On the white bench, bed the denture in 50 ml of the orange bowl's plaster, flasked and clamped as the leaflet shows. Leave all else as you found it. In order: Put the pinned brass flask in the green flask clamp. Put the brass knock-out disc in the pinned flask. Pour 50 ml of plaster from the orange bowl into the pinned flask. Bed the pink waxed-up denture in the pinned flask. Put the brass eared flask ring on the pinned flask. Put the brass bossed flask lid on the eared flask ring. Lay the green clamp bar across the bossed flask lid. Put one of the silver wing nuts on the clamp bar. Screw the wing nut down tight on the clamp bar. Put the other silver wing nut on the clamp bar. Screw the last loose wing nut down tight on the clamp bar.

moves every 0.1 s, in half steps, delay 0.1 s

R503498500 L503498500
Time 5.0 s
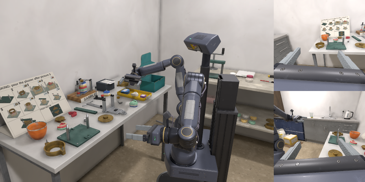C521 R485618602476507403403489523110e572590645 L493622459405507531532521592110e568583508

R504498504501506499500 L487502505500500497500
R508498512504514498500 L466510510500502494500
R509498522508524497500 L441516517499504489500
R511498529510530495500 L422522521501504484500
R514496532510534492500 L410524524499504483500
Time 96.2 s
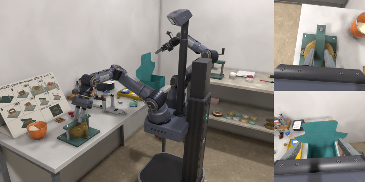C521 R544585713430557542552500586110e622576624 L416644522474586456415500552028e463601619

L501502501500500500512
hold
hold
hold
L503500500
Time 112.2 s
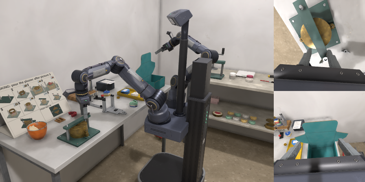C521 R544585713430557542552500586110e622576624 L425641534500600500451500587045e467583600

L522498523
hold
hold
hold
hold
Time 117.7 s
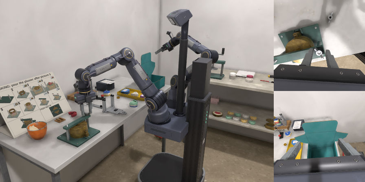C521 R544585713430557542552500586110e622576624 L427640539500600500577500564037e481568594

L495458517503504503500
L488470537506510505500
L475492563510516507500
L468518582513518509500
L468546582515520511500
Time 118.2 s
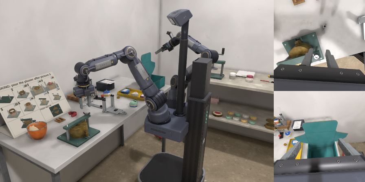C521 R544585713430557542552500586110e622576624 L421636552495600507583500556037e485566595

L475564569515520511500e492508509
L484568547515518508500
L490562529512514505500
L496536513507508504500
L499512504
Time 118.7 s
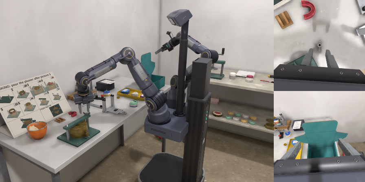C521 R544585713430557542552500586110e622576624 L417651563491598519590500543037e482568595

L501498501
hold
L501500501
L500516503
L499534507
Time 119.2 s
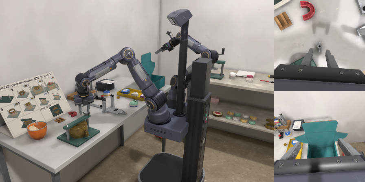C521 R544585713430557542552500586110e622576624 L417653564491598519590500543037e482568595

L500546508
L499550510
L498544509499500501500
L499536507
L500520506
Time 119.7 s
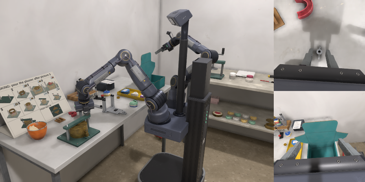C521 R544585713430557542552500586110e622576624 L416665566491598519590500543037e478572597

hold
hold
L501498499500500500471
hold
hold
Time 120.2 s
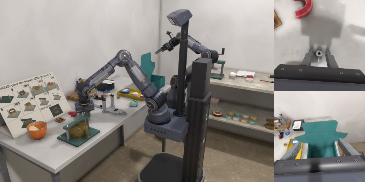C521 R544585713430557542552500586110e622576624 L416666566491598519590500543037e477572597

hold
hold
hold
hold
hold
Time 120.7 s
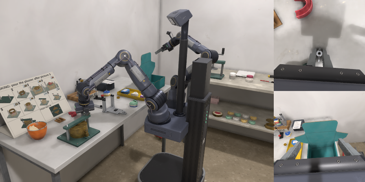C521 R544585713430557542552500586110e622576624 L416666566491598519590500543017e477572597

L501476499500496500500
L500452494500490500500e514488505
L496432475500480500500e514488499
L494424454500472500500
L491428435500470500500
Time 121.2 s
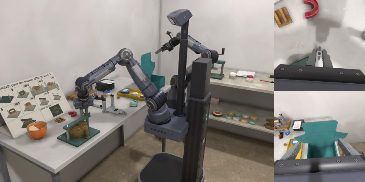C521 R544585713430557542552500586110e622576624 L415653561488598517584500555017e480570596

L488436424500468500500
L486446417500468500500
L486452411500468500500
L486458409500468500500
L486464409500468500500
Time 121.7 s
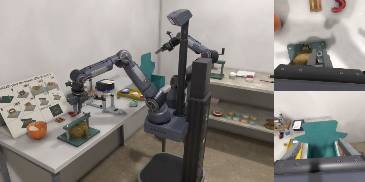C521 R544585713430557542552500586110e622576624 L411639539484598513564500577017e475572586

L486468406499466501500e465530452
L486474403499466501500e465536446
L486484406499470501500e466538439
L487494410499472501500
L491510432499476501500
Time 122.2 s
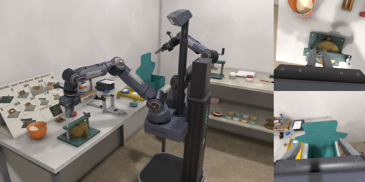C521 R544585713430557542552500586110e622576624 L407634513481598508539500592017e467581570

L494520459501482501500
L498514485
L501504496499496501500
hold
hold
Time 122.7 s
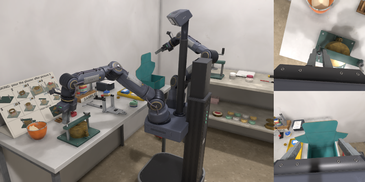C521 R544585713430557542552500586110e622576624 L406637508480598506531501595017e465584567

hold
hold
L501500501500490500500
L501502501501476499500
L501504501503466500500
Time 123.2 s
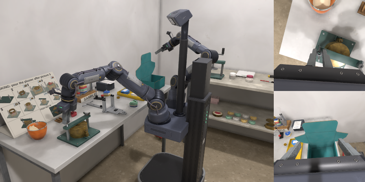C521 R544585713430557542552500586110e622576624 L406638508480598505523500597017e465584568

L503504500501466501500
L503504503500474500500
L501504501
L501504501500508500500
L501506501500526500500
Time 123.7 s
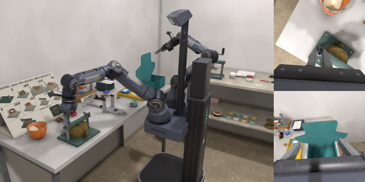C521 R544585713430557542552500586110e622576624 L406639508479598502508499600017e464584570

L504504501500532500500
L503506503500528500500e495508490
L501500501500518500500
L501500501500508500500
hold
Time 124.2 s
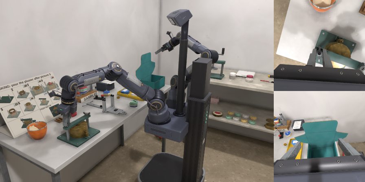C521 R544585713430557542552500586110e622576624 L406640508480598507528499596017e464585568

hold
L503500500500500500529
hold
hold
hold
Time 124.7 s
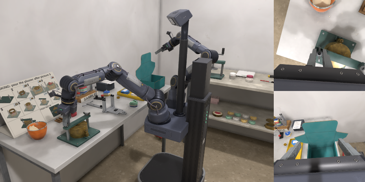C521 R544585713430557542552500586110e622576624 L407640508480598507528499596029e464585567

hold
hold
L501498501498498496500
L503498500495498485500
L503496494492498476500
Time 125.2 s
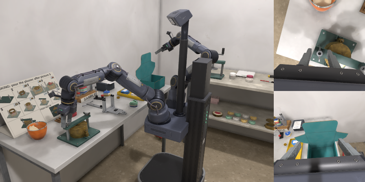C521 R544585713430557542552500586110e622576624 L407641508485599505527499596046e463587567

L502494486492498473500
L510496480493498478500
L527500479
L531498475499500499500
L518496465
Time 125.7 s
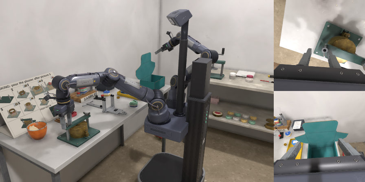C521 R544585713430557542552500586110e622576624 L411640502500600500526500597046e460592562

L494498462
L476498464
L464498480
L457500499
L460500517
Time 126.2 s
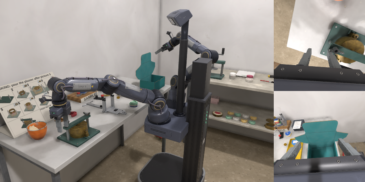C521 R544585713430557542552500586110e622576624 L404640496500600500526500597046e461602546

L469498531
L483498539
L502496542
L520496537
L536498522
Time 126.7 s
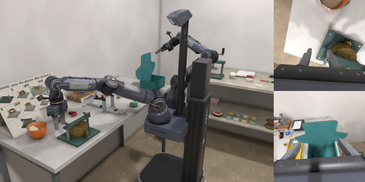C521 R544585713430557542552500586110e622576624 L401640504499600500526500597045e459598556

L548498503e504466549
L552498488
L544498475
L524498465
L500498459
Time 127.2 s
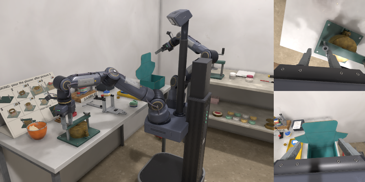C521 R544585713430557542552500586110e622576624 L411640501499600500526500597046e460593561

L480498463
L468498476
L457500496
L460500515
L467500530
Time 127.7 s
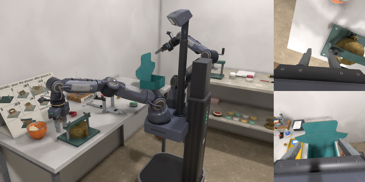C521 R544585713430557542552500586110e622576624 L403641497500600500526500597046e461604544

L478498539
L499496543
L519496539
L537496525
L547498505
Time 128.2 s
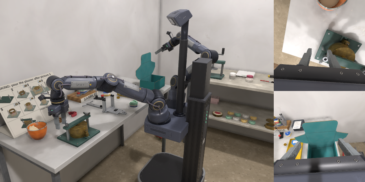C521 R544585713430557542552500586110e622576624 L403641505499600500526500597045e459596559

L550500489e506474529
L546498477
L527498465
L505498459
L481498464
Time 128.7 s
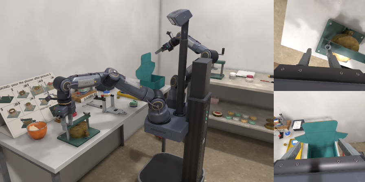C521 R544585713430557542552500586110e622576624 L410641499500600500526500597046e460594558

L466498475
L457500493
L459500512
L469498528
L478498539
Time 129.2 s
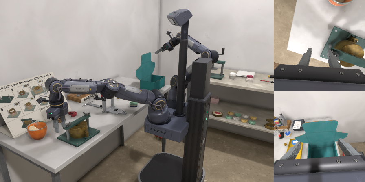C521 R544585713430557542552500586110e622576624 L401641498500600500526500597045e461604544

L496496545
L517498540
L537498525
L541498508
L530498500
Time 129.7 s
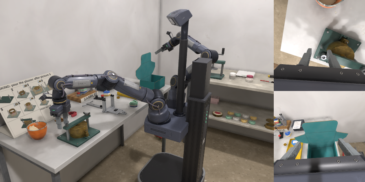C521 R544585713430557542552500586110e622576624 L405641505499600500526500597045e459594561

hold
hold
hold
L521498492e499498507
L536498481
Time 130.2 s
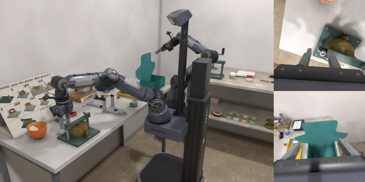C521 R544585713430557542552500586110e622576624 L407641505500600500526500597046e459593563

L528498466
L508498459
L486498462
L469498472
L458498489
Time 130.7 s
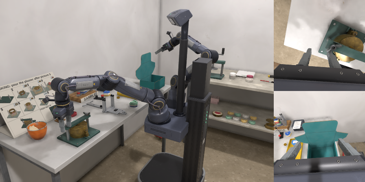C521 R544585713430557542552500586110e622576624 L408641496500600500526500597046e460598552

L457498509
L463498526
L475500537
L495498544
L515498543
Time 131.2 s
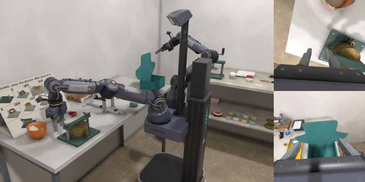C521 R544585713430557542552500586110e622576624 L400642502500600500526500597045e459602550

L534496528
L542498511500500500487
L534498507
L520498508500500497477
L509498511e498500514
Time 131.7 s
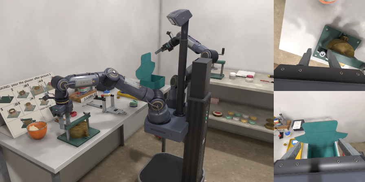C521 R544585713430557542552500586110e622576624 L407641506500600500526500597036e459593563

L506498508500506500500e496500513
L504498504500538500500
L503498503500572500500
L503498500499588501500
L504496498499592501497
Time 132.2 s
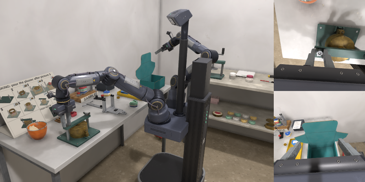C521 R544585713430557542552500586110e622576624 L407642508500600500564500577023e460591565

L503496500500592500500
L504496498500592500500e503498494
L503496497500594500508
L503496497497592500500
L503496497499586501500
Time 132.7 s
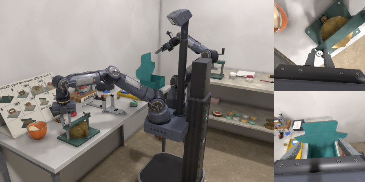C521 R544585713430557542552500586110e622576624 L407642508500600500600500505024e461589563

L501496499499574501500
L501496499499546501500
hold
hold
hold
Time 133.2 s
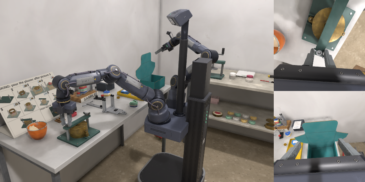C521 R544585713430557542552500586110e622576624 L407642508500600500597500475027e463588563

hold
hold
L501496499500486500510
L501496499500466500509
L500496500500472500500
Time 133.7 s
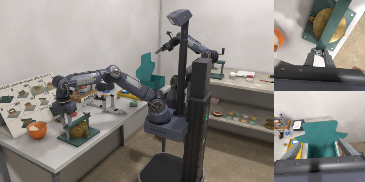C521 R544585713430557542552500586110e622576624 L407642507500600501599500487023e462589563

hold
hold
hold
hold
hold
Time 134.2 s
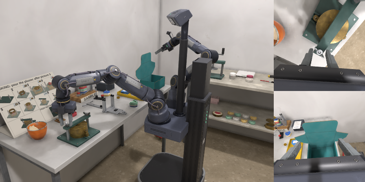C521 R544585713430557542552500586110e622576624 L407641507500600500600500491037e462589563

hold
hold
hold
L503498503
hold
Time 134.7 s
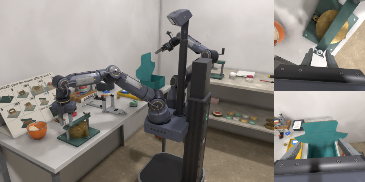C521 R544585713430557542552500586110e622576624 L407641507500600501600500491037e462589563

hold
hold
L501478501
L503456503500500500534
L517444511
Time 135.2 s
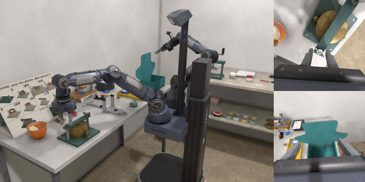C521 R544585713430557542552500586110e622576624 L407637508500600500600500491037e463588562

L535444521
L552442532e537446545
L567442539e549436556
L571442543
L570446542
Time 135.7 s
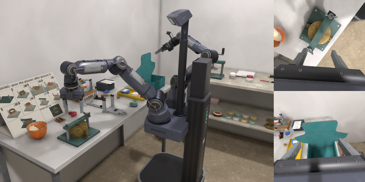C521 R544585713430557542552500586110e622576624 L421622516499600500600501491071e474573572

L564454537499500499500
L549466529
L528480517
L510492507
hold
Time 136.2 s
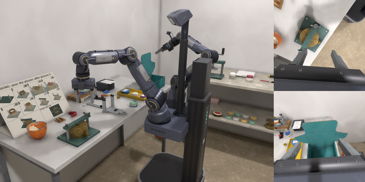C521 R544585713430557542552500586110e622576624 L431615522500600500600500492071e486564577

hold
hold
hold
hold
hold
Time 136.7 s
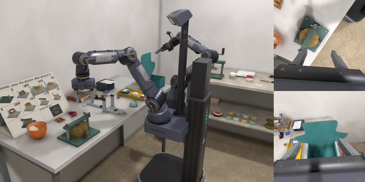C521 R544585713430557542552500586110e622576624 L431615522500600500600500491071e486564577

hold
hold
hold
hold
hold
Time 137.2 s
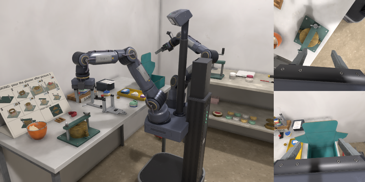C521 R544585713430557542552500586110e622576624 L431615522500600500600500491071e486564577

hold
hold
hold
hold
hold
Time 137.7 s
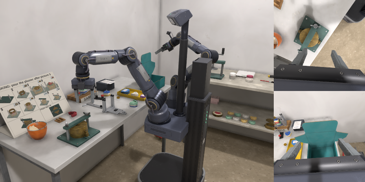C521 R544585713430557542552500586110e622576624 L431615522500600500600500491071e486564577

done
